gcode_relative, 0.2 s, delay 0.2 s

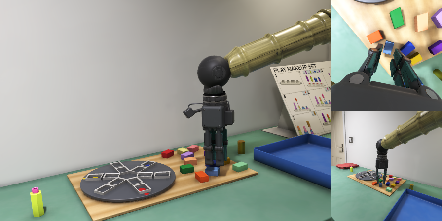R 735 -123 64, -1 0 -100, 50 -86 0, 30. Camera 142 492 371, 78 -59 -20, -61 -79 -5

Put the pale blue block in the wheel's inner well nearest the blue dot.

G91 G1 X-0.1 Y-1.0 Z-5.3 A0.0 B-0.1 C0.5 S33.5
